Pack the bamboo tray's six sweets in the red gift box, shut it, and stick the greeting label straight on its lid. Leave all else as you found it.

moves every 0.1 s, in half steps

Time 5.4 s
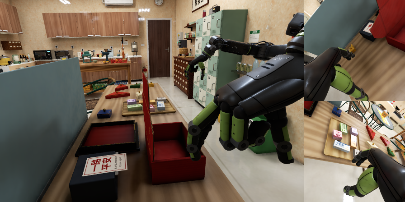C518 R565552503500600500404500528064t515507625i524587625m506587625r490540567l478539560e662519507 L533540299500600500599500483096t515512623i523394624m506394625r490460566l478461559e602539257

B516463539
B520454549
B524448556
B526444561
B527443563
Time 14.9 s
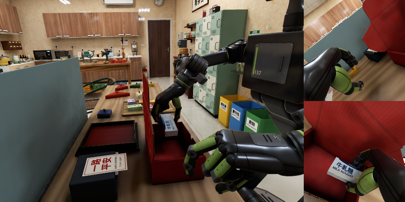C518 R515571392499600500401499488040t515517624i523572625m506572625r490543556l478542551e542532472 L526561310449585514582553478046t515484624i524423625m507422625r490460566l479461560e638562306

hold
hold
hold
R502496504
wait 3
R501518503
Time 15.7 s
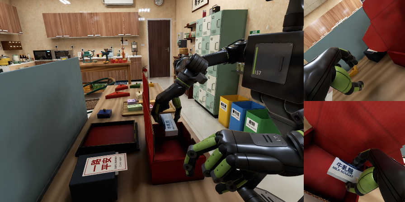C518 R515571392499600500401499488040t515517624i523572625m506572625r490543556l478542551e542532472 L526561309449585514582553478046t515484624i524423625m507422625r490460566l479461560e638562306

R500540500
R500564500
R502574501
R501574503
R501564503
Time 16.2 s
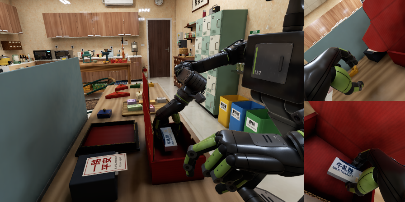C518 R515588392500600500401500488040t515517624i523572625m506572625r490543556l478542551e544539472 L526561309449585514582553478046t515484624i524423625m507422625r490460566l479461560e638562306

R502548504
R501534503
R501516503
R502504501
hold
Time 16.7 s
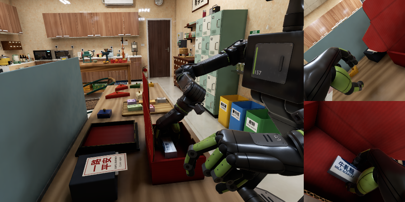C518 R515595392499600500401499488040t514517624i523572625m506572625r490543556l478542551e546543472 L526561309449585514582553478046t515484624i524423625m507422625r490460566l479461560e638562306

hold
R503502502501500498500t500506499i500497500
Rt500502500i500499500m500499500
Rt500499500i500501500m500501500
Rt500497500i500503500m500503500
Rt500495500i500505500m500505500
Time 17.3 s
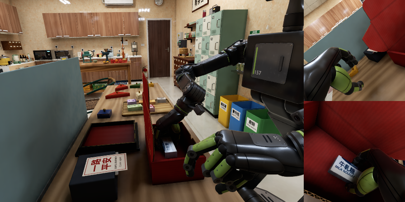C518 R515596392500600500401500488045t514515624i523575625m506575625r490543556l478542551e546543472 L526561309449585514582553478046t515484624i524423625m507422625r490460566l479461560e638562306

Rt501489500i500514500m500515500r500498504l501498502
Rt501492500i500511500m500512500r500499504l501497504
Rt501496500m500507500r500498507l500499504
Rl500499503
Rr500500503
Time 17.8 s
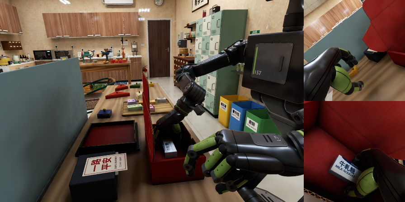C518 R515596392500600500401500488065t515506624i523586625m506587625r490540563l478540556e546543472 L526561309449585514582553478046t515484624i524423625m507422625r490460566l479461560e638562306

R501494503r500500502l500500502
R501474503r500500502l500500502e499498497
R501452503
R502430501r500500501l501500502
R501416503
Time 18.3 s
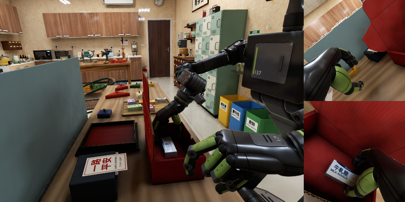C518 R515585392500600500401500488065t515506624i523586625m506587625r490540566l479539559e544540472 L526561309449585514582553478046t515484624i524423625m507422625r490460566l479461560e638562306

R502412513500504500500
R502418532500506500500
R502446564500512500500
R499474595498520499500
R500490609498524499500e503482581
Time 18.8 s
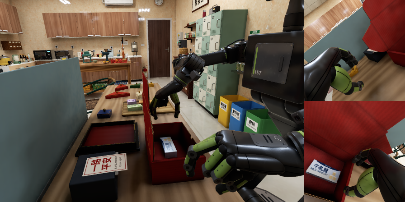C518 R515570408500600500400500500065t515506624i523586625m506587625r490540566l479539559e542532482 L526561309449585514582553478046t515484624i524423625m507422625r490460566l479461560e638562306

R499494611501522498500
R497494610501524498500
R494496608500526500500
R485498607500528500500
R476498607501530498500
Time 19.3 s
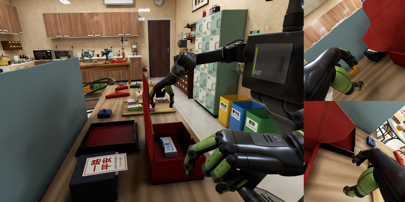C518 R512570437500600500403500524065t515506624i523586625m506587625r490540566l479539559e547529505 L526561309449585514582553478046t515484624i524423625m507422625r490460566l479461560e638562306

R468500604501534498500
R462502599500536500500
R456502593500536500500
R450502587502536501500
R448502583502538501500
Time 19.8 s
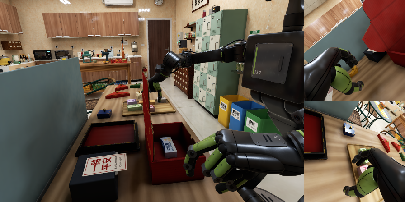C518 R500571462500600500416500554065t515506624i523586625m506587625r490540566l479539559e553528517 L526561310449585514582553478046t515484624i524423625m507422625r490460566l479461560e638562306

R447502580500538500500
R446502579500536500500
R446504579501536503500
R448504579501538503500
R448502579500538500500
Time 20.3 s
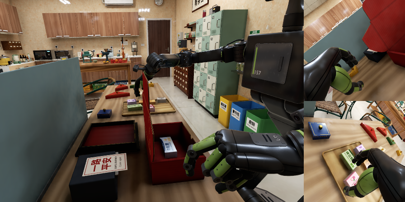C518 R485572483500600500440500580065t515506624i523586625m506587625r490540566l479539559e554527519 L526561310449585514582553478046t515484624i524423625m507422625r490460566l479461560e638562306

R447502578500536500500
R448506576502536501500
R456516567501536503500
R465526554501534503500
R480536534502528501500
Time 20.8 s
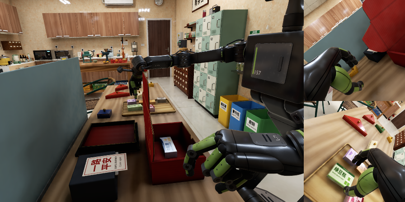C518 R473577500500600500469500595065t515506624i523586625m506587625r490540566l479539559e550527513 L526561310449585514582553478046t515484624i524423625m507422625r490460566l479461560e638562306

R491536515502522501500
R500524504
hold
R502498501500500500500
hold
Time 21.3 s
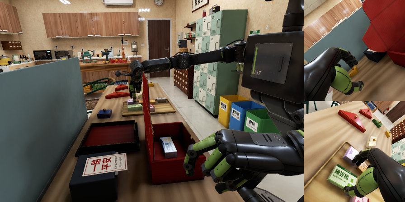C518 R472582501500600500476500597065t515506624i523586625m506587625r490540566l479539559e549529509 L526560310449585514582553478046t515484624i524423625m507422625r490460566l479461560e638562306

hold
hold
hold
R503496499
hold
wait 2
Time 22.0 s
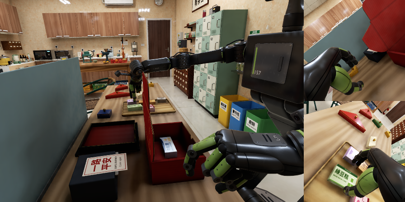C518 R472581501500600500476500597065t515506624i523586625m506587625r490540566l479539559e548529509 L526561310449585514582553478046t515484624i524423625m507422625r490460566l479461560e638562306

R506518501
R510538503499502502500
R510550503
R508550502
R504546500
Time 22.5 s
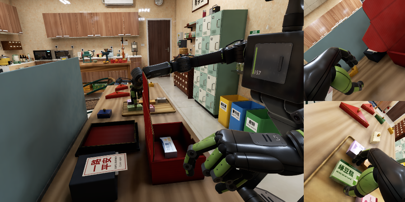C518 R474592502500600500477500597065t515506624i523586625m506587625r490540566l479539559e549533509 L526561310449585514582553478046t515484624i524423625m507422625r490460566l479461560e638562306

R502538501
R502520501
hold
R502500501
hold
Rt500506500i500494500m500495500
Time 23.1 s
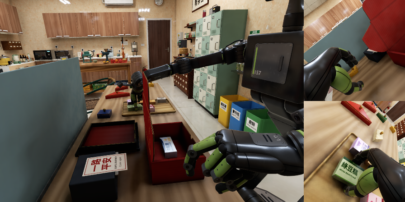C518 R474596501500600500476500597065t515506624i523586625m506587625r490540566l479539559e549535508 L526561310449585514582553478046t515484624i524423625m507422625r490460566l479461560e638562306

hold
Rt500505500i500494500m500495500
Rt500505500i500495500m500495500
Ri500495500m500495500
Rt500499500i501500500m500495500
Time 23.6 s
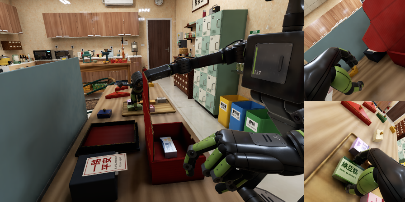C518 R474596502500600500476500597053t515512624i524579625m506581625r490540566l479539559e549535508 L526561310449585514582553478046t515484624i524423625m507422625r490460566l479461560e638562306

Ri500501500m500495500
Rt500499500m500495500
Rt500501500i500499500m500501500
Rt500507500i500497500m500499500r500500499
Rt500511500i500495500m500498500r500500497l500500497
Rm500497500
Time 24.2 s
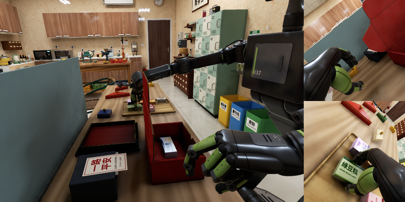C518 R474596501500600500476500597051t515513625i524579625m506579625r490540564l479540557e549535508 L526561310449585514582553478046t515484624i524423625m507422625r490460566l479461560e638562306

R503496502t500509499i499495499m500495499r500500497
R503478502i499494499m500494499r500500497l501501498
R502452501500498500500l501501498
R501422498500490500500r500500497l500501498e503476518
R506406494500480500500
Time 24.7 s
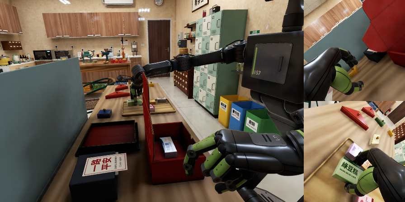C518 R474585501500600500472500596050t515513624i523578625m506578625r491540560l479541554e550532510 L526561310449585514582553478046t515484624i524423625m507422625r490460566l479461560e638562306

R517408482500472500500i500496500m500496499r500501497l500500498
R528424465500466500500
R536450447500464500500l500501498
R544470433498462499500r499501499
R553486422499462497500
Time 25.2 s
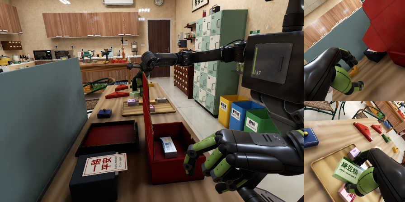C518 R483570488499600500442500582050t515513624i524578625m506578625r490542557l478542552e554526519 L526561310449585514582553478046t515484624i524423625m507422625r490460566l479461560e638562306

R558492418501462498500
R560496415500462500500r500501499l500500499
R560498415498462499500
R558498414498464499500
R557496415500464500500
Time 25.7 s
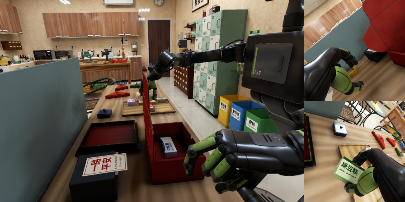C518 R498569465499600500418500557050t515513624i524578625m506578625r490543556l478542551e554527519 L526561310449585514582553478046t515484624i524423625m507422625r490460566l479461560e638562306

R557496413500462500500
R554496409500462500500
R550496404498466499500
R544498403499468497500
R537498399501472498500
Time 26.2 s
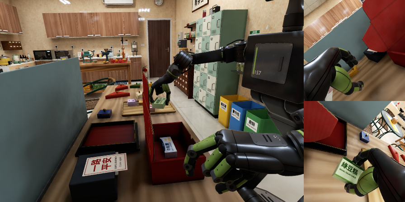C518 R512569439500600500404500528050t515513624i524578625m506578625r490543556l478542551e549528509 L526561310449585514582553478046t515484624i524423625m507422625r490460566l479461560e638562306

R529498396500474500500e469486423
R520500396499478502500e472484418
R514500394497482501500
R511500392498484499500
R507500395500484500500
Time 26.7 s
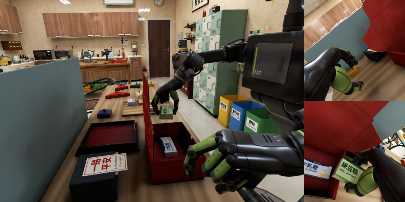C518 R516570410500600501400500510050t515513624i524578625m506578625r490543556l478542551e542526487 L526561309449585514582553478046t515484624i524423625m507422625r490460566l479461560e638562306

R507500395499486502500
R507498395499486502500
R507498395499484502500
R507498395497484501500e513502408
R506500396497486501500e519498406
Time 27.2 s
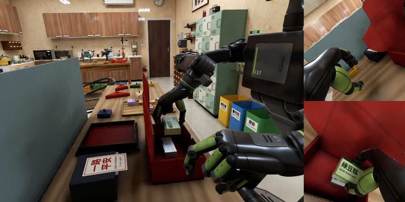C518 R517571381500600500400500496050t515513624i524578625m506578625r490543556l478542551e543525461 L526561309449585514582553478046t515484624i524423625m507422625r490460566l479461560e638562306

R506500404499488502500e522480413
R506498424499490502500e520476431
R504496446497492501500
R501498475
R500498496
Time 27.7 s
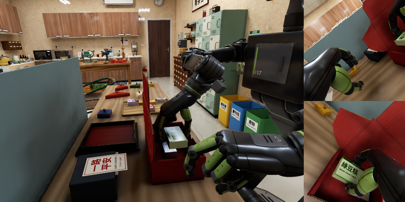C518 R518571365500600500401500489050t515513624i524578625m506578625r490543556l478542551e547522445 L526561309449585514582553478046t515484624i524423625m507422625r490460566l479461560e638562306

hold
hold
hold
hold
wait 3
R504518505t501509499
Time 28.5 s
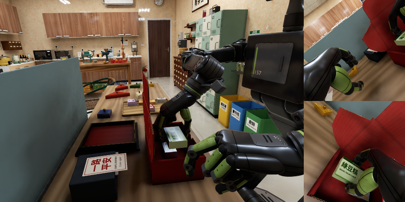C518 R518571365500600500401500489050t515513624i524578625m506578625r490543556l478542551e547522446 L526561309449585514582553478046t515484624i524423625m507422625r490460566l479461560e638562306

R506542506
R505564508
R501574505
R501576503
R502566501
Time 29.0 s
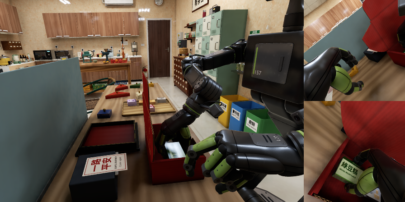C518 R519588366500600500401500489050t516513624i524578625m506578625r490543556l478542551e548530446 L526561309449585514582553478046t515484624i524423625m507422625r490460566l479461560e638562306

R502550501
R501534503
R502516504
hold
hold
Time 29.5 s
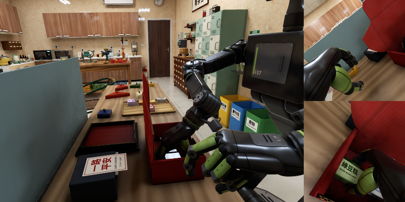C518 R519597366500600500401500489051t515513624i524578626m506579625r490543556l478542551e550534445 L526561309449585514582553478046t515484624i524423625m507422625r490460566l479461560e638562306

hold
Rt500504500i500498500m500498500
Rt500501500i500500501m500499500
Rt500498500i500502500m500502500
Rt500496500i500504500m500504500
Rt500496500i500505500m500505500
Ri500505500
R502498501t500499500r500498503l500499501
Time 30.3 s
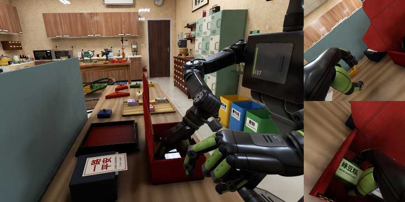C518 R519597366500600500401500489061t515508624i524584626m506584625r490543556l478542551e550534445 L526561309449585514582553478046t515484624i524423625m507422625r490460566l479461560e638562306

Rm500501500
R502486501r500499506l501498505
R501464503
R501438503r500500504e493474500
R502418504502500501500l500500502e493468500
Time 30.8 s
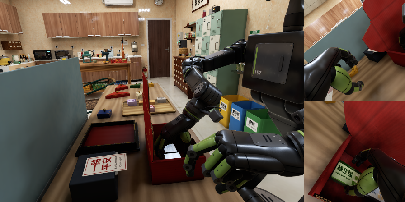C518 R519588365500600500401500489062t515508624i524585626m506584625r490541563l479539556e549531445 L526561309449585514582553478046t515484624i524423625m507422625r490460566l479461560e638562306

R504410509r500500502e490458506
R501412522500502500500r500500502l500500502e486454515
R499430548500508500500r500500502e482466538
R497462582501512498500l500500502
R495486606501516498500t500501500
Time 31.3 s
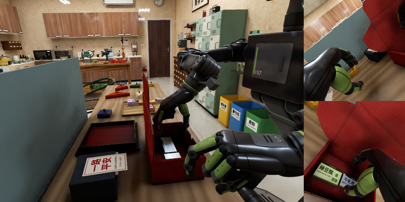C518 R518571378500600500400500495062t515508624i524585626m506584625r490541566l478539559e544522455 L526561309449585514582553478046t515484624i524423625m507422625r490460566l479461560e638562306

R495496614500518500500l501500501
R497496615500518500500
R497496615501516498500e493506589
R496496612501516498500
R496498612501518498500
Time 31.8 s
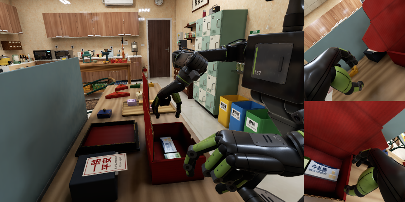C518 R517570408500600500401500511061t515509624i524585626m506584625r490541566l479539559e541522480 L526561309449585514582553478046t515484624i524423625m507422625r490460566l479461560e638562306

R495498614500518500500
R495498614500518500500
R493498613501520498500
R490498610501524498500
R486498610500526500500
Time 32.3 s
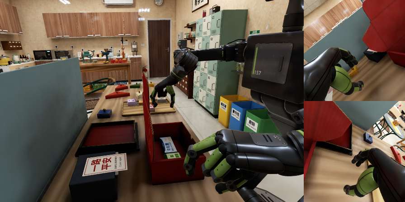C518 R514570438500600500405500530061t515509624i524585626m506584625r490541566l479539559e546522505 L526561310449585514582553478046t515484624i524423625m507422625r490460566l479461560e638562306

R483500611500528500500
R480500612500532500500
R477502609500536500500
R474504606500538500500
R473504603501538498500
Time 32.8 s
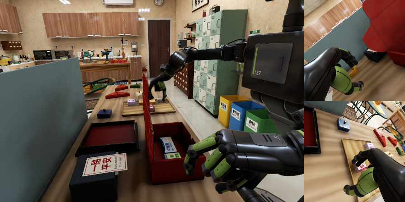C518 R508571467500600500419500558061t515509624i524585626m506584625r490541566l479539559e555521523 L526561310449585514582553478046t515484624i524423625m507422625r490460566l479461560e638562306

R473502603500538500500
R473502603500538500500
R475504601502538501500
R475504601502538501500
R473504603500538500500
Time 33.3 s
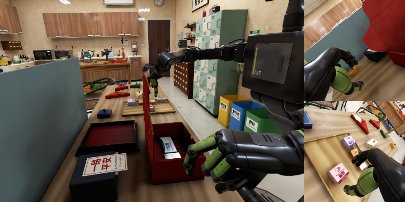C518 R500572494500600500444500583061t515509624i524585626m506584625r490541566l479539559e563521532 L526561310449585514582553478046t515484624i524423625m507422625r490460566l479461560e638562306

R475502601500538500500
R475502601502538501500
R473502600502538501500
R475510592500536500500
R480522577499536502500
